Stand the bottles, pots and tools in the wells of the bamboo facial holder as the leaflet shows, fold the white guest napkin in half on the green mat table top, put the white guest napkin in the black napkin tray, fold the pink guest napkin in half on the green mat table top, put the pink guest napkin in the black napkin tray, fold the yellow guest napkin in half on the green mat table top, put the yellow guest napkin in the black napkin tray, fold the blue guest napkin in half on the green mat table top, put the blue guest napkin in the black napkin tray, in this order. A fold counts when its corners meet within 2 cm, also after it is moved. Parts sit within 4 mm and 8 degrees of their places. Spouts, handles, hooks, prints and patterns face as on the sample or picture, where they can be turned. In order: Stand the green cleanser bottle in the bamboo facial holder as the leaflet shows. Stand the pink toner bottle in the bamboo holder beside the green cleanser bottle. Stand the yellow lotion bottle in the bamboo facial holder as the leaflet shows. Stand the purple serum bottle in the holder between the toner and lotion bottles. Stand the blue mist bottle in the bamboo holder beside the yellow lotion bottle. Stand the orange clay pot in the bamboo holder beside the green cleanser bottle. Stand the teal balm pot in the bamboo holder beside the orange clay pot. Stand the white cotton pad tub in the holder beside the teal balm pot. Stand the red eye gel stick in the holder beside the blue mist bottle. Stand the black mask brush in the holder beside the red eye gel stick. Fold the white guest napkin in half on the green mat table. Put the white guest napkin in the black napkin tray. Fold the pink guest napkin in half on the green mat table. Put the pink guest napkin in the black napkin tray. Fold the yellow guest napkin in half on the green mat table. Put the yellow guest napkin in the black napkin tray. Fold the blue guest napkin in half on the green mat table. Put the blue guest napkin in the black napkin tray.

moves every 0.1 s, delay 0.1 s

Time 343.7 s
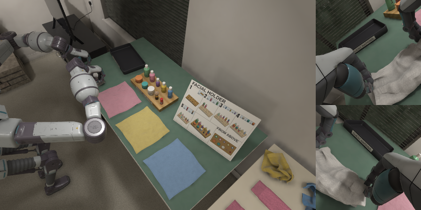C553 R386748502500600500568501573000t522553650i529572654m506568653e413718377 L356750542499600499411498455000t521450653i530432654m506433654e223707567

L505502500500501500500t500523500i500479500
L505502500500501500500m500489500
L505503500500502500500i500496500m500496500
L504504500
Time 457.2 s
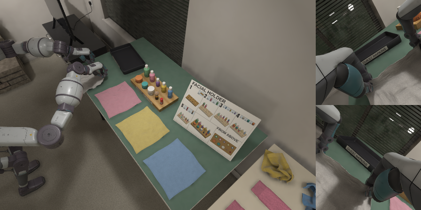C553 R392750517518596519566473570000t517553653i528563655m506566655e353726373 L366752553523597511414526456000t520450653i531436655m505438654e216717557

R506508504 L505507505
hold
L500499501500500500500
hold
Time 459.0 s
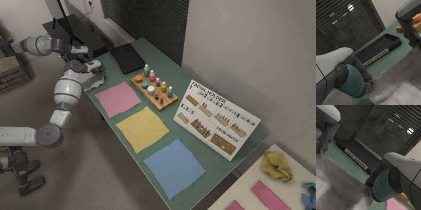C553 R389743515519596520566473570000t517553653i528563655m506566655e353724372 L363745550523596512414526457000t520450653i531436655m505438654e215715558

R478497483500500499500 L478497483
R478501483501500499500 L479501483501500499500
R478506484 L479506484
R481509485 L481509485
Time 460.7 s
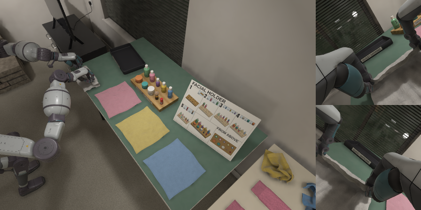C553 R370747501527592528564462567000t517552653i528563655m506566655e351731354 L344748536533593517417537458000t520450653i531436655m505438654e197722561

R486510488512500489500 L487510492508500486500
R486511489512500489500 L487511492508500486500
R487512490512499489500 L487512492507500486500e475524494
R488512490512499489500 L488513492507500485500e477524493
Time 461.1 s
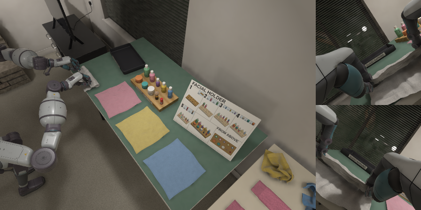C553 R366750497538583540557444560000t517552653i528563655m506565655e348739346 L340751534549584525425555462000t520450653i531436655m505438654e190729560

R489510491511500489500 L489511493507500486500
R490510492510500491500 L490512494507500488500
R493508495508500493500 L493509496506500491500
R495507496506500495500 L495507497504500493500
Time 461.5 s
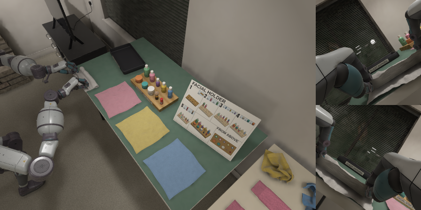C553 R362754494549569552548428551000t517552653i528562655m506565655e340750337 L336755531564570532437571469000t520450653i531437655m505438654e180740557

R497504498503500497500 L498503499
L499502500
hold
hold
hold
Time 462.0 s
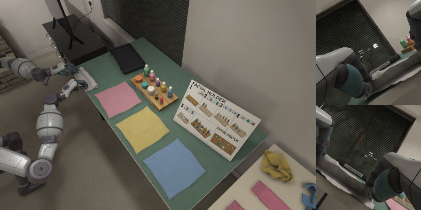C553 R361754494551567554546426549000t517552653i528562655m506565655e338753336 L335756530566567533440574470000t520450653i531437655m505438654e179742556

R504500502e502497501 L504500504
R508500505e503497503 L508501507
R510500506e502498504 L509501508
R507501504e501499503 L507501506
R504500502e500500501 L504499504
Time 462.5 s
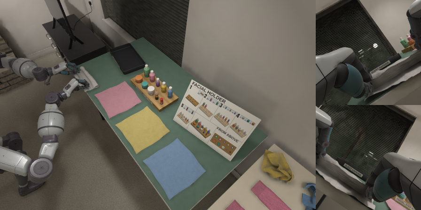C553 R364755496551567554546426549000t517552653i528562655m506565655e339752338 L338756533566568533440574470000t520450653i531437655m505438654e181742556

hold
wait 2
Rt507521492i501485494m500494496 L499500501t504479492i498516494m501505497
Rt505506496i501499499m500503498 Lt503493496i499498500m501495499
Rt504489499i501514500m500512499 Lt502509499i499488500m501485500
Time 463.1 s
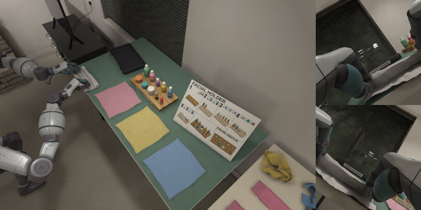C553 R365755496551567554546426549000t517551653i529562655m506565655e339752338 L339756533566567533440574470000t520450653i531437655m505438654e181742556

Rt504484500i499519500m501515500 Lt501515500i499483500m501482501
Rt504482501i500520500m500514501 Lt502518501i499482499m500484501
Rt501489501i500510500m500507501 Lt500511501i500490499m500492500
Rt500495501i500503500m500502500 Lt500505501i500497500m500498500
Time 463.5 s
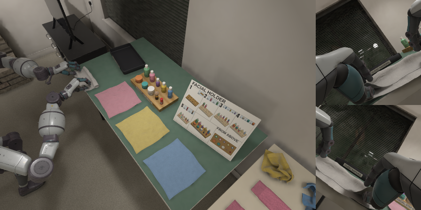C553 R365755496551567554546426549021t521539653i530579655m506580654e339752338 L339756534566567533440574470020t521461653i530421655m506421654e181742556

Ri500499500 Lt500504501i500501500
Rt500496501m500499500
Rt500495501i500499500 L500500500t500505501
R500500500 L501499500
R501499501t500494501 L501498500t500506501
R501498501 L501498501t500505501
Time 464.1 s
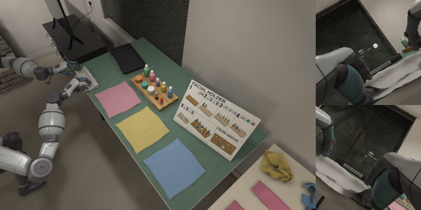C553 R365754496551567554546425549024t521537653i530581655m506581655e339752338 L339756533566567533440574470025t521464653i530418655m506419654e181742556

R501497501 L500498501
R501497500t500496501 L500497501
R500497500 L501497500
R500497500t500499500 L501497500t500500501
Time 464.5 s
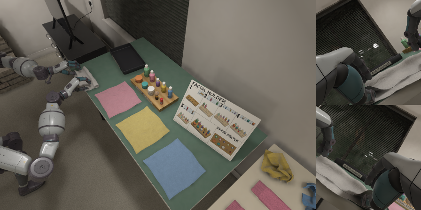C553 R365753496551567554546426549029t521532654i530581655m506581655e340751338 L339755534566567533440574470029t521467654i530418655m506419654e181741556

Rt500502500 L501498500t500498500
R501498501t500503499 Lt500497499
hold
Rt500502500
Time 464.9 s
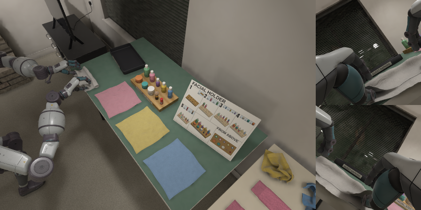C553 R365752496551567554546426549028t521533653i530581655m506581655e340751339 L339754534566567533440574470027t521466654i530418655m506419654e182741556

Rt500501500
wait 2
R496500496 L495500497
R491500492e499499493 L490500494
R486500488e498499489 L484499489
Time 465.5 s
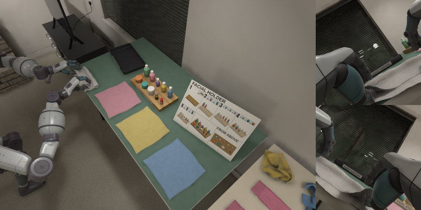C553 R364752496551567554546426549026t521535653i530581655m506581655e340751337 L338754533566568533440574470027t521465653i530418655m506419654e180741556

R483499485e498499488 L482499486
R481499484e497500487 L480499486e488498501
R482496485e499498489 L481497487e489496502
R487489489496500504500 L485490489498500505500
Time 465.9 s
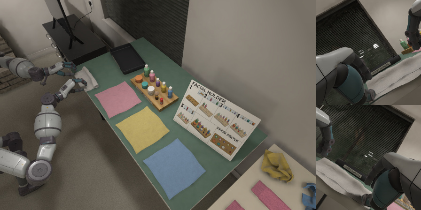C553 R357752490551567554546425549026t521535653i530581655m506581655e339750332 L331753528566567533440574470027t521465653i530418655m506419654e175741557

R492484493491500508500 L489484490495500510500
R496481497489500509500 L493480493493500512500
R497484498490500509500 L495482495493500512500
R498486498492500507500 L497485496495500510500
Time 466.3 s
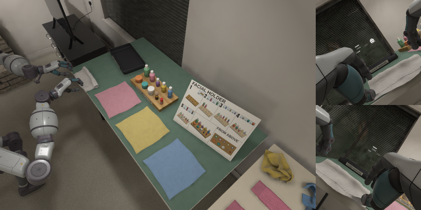C553 R354747487545575548551434555026t521535653i530581655m506581655e342744334 L326748525559575529433566466027t521466653i530418655m506419654e176735559

R499489499494500505500 L498489497496500508500
R500494499496500503500 L499495498
R500498500
hold
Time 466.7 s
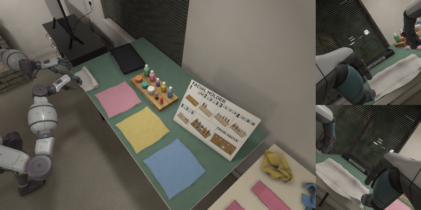C553 R353743486539583541556444560026t521535653i530581655m506581655e346739337 L325744523550583525426556463027t521466653i530418655m506419654e180729561

hold
hold
R500504500503500498500t500497500i500503500m500504500 L500504500502500497500t500504500i500496500m500496500e496501499
R499508500505500496500t500493500i500507500m500507500 L499509500503500494500t500507500i500493500m500492500
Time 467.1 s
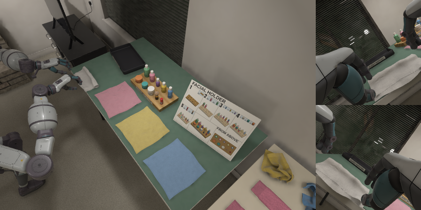C553 R353743486540582542556442560027t521534653i530582655m506582655e345740337 L325744523551582526427557463028t521466653i530418655m506418654e180730561

R498514499508500493500t500490500i500510500m500510500 L498515499505500491500t500510500i500490500m500489500
R498516499509500491500t500489500i500511500m500511500e488520487 L498517499506500489500t500511500i500489500m500489500
R498519499510500491500t500489500i500511500m500511500e486522486 L498519498507500487500t500512500i500489500m500489500
R498519499511500491500t500489500i500510500m500510500e484523487 L499520498507500486500t500510500i500490500m500491500
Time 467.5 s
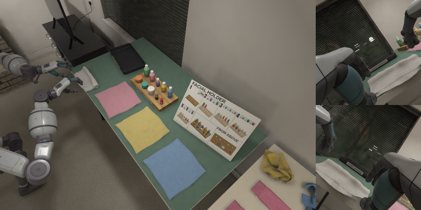C553 R353748486547573549550432554049t521524653i530593655m506593655e342745333 L325749523560574531434568467050t521477653i530407655m506406655e176735559

R498520499511500491500 L500520499507500486500i500494500m500494500
R499519500510500490500 L501520500507500487500
R501519501509500491500 L504520502506500489500
R503519503508500493500 L507519505504500492500e499517491
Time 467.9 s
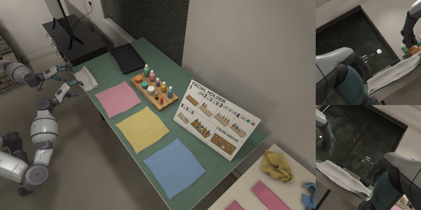C553 R353755486556557559539418542066t521515653i530601655m506601655e333757328 L325758523573557537449582474065t521485653i530399655m506399655e170748553

R507519506505500496500 L511516509e504510495
R511517509502500498500 L514514511501500498500e508506497
R513515509 L515513511e509505497
R511513508 L513511510
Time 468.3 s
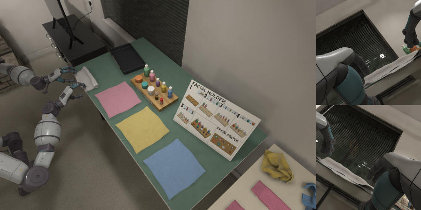C553 R357762490558553562536415538066t521515653i530601655m506601655e330761330 L331764527576553538453585476065t521485653i530399655m506399655e173752551

R506511504 L507510506
R502509502 L503509502
R500506500 L500506500
hold
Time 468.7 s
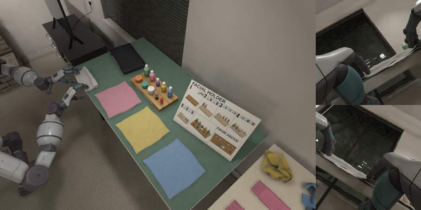C553 R358766491558553562536415538066t521515653i530601655m506601655e329763331 L333767529576553538453585476065t521485653i530399655m506399655e174753550

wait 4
R500501500 L500501500
R500502500 L500502500
R500502500 L500502500
R500502500 L500502500
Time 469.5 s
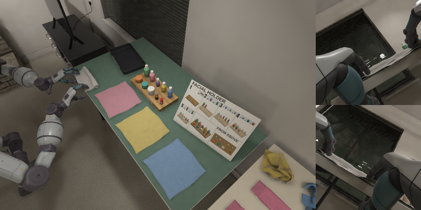C553 R358766491558553562536415538066t521515653i530601655m506601655e329763330 L333768529576553538453585476065t521485653i530399655m506399655e173754550

R500502500
R500503500 L500502500
R500503500
R500503500
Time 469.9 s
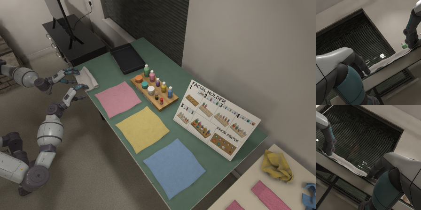C553 R358767491558553562536415538066t521515653i530601655m506601655e329764330 L333768529576553538453585476065t521485653i530399655m506399655e173754550

L500501500
hold
hold
hold
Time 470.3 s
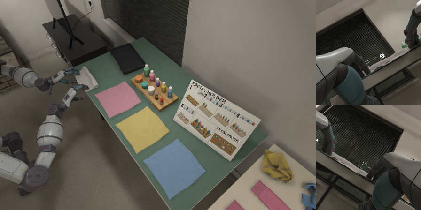C553 R358768491558552562536415538066t521515653i530601655m506601655e328764330 L333769528576553538453585476065t521485653i530399655m506399655e173754549

hold
R499501499 L498501499
R497502498 L495501497
R496502497 L494502496
R496501497 L494501495
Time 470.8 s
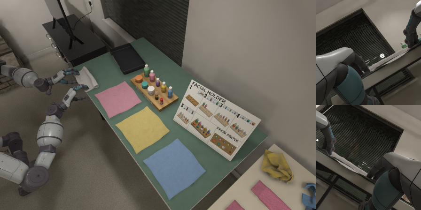C553 R357768490559552562536415538068t521515653i530602655m506602655e328764330 L331769528576553538453585476066t521485653i530399655m506399655e172755549

R496502497 L495501495
R496502497 L494501495
R496502497m500498499 L494502496
R496501497i500497500m500497499 L494502496
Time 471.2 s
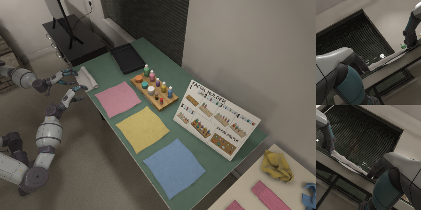C553 R356768489559552562536415538068t521515653i530603655m506603655e327765329 L329769526576553538453585476066t521485653i530398655m506398655e171755549

R495502497 L495502495
R496502497i500496500m500496500 L495502495
Li500502499m500503499
L499501499i500503499
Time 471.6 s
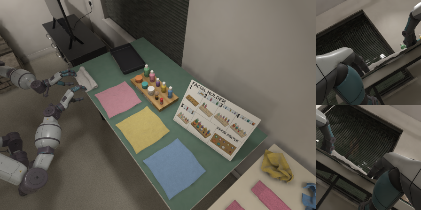C553 R354768488559552562536415538068t521514653i530603655m506603654e327765328 L327769524576553538453585476067t521485653i530397655m506397655e169755548

R500502500i500496500
Ri500495500m501496499 Li500503500m500503500
Lm500503500
R500501500m501495499 L500501500i500503501
L500500500m500504500
R500501500m500496500
R500501500i501495500
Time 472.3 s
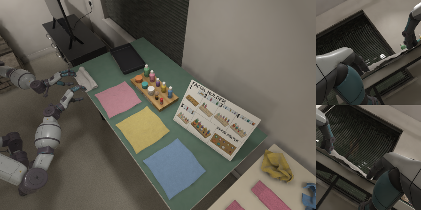C553 R354768488559552562536415538067t521514653i530601655m506601654e327765328 L326769524576553538453585476066t521485653i530399655m506399655e169755548

hold
Rm499497500
Ri500496499 L501501501
R503501501 L503501502
R505501502 L505501504
R507501503i499498500 L507501506m500501500
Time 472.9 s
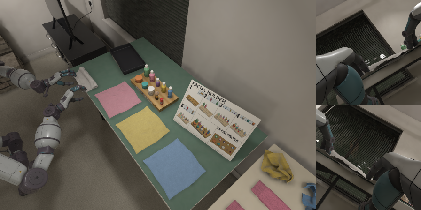C553 R355768488559552562536415538065t521514653i531599654m506599654e327765328 L327769525576553538453585476065t521485653i530400655m506400654e169755548

R508501504m500499500 L508501507i500501499
R509501504i499500500m500500499 L508501506i500500499
R509501503m500501500 L508501506m501500500
R508501503 L507501506
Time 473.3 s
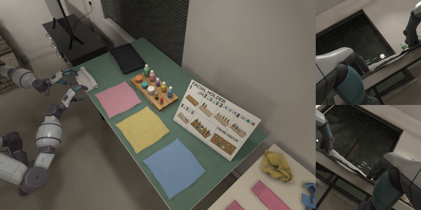C553 R358767489559552562536415538065t521514653i530599654m506599654e327764329 L330769527576553538453585476065t521485653i530400654m506400654e171756548

R507501503i500500501 L506501506i500499500m500499500
Ri500501501m500501500 L504500503
R502500501 Li500499501
hold
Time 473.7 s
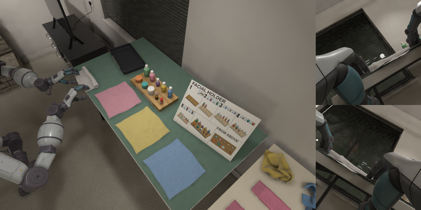C553 R360768490559552562536415538066t521514653i530601655m505601654e328764329 L332769528576553538453585476066t521485653i530399655m506399654e172756548

hold
Ri500501500
hold
R500501500 L500501500
R500503500 L500503500
R500505500 L500505500
R500505500 L500505500
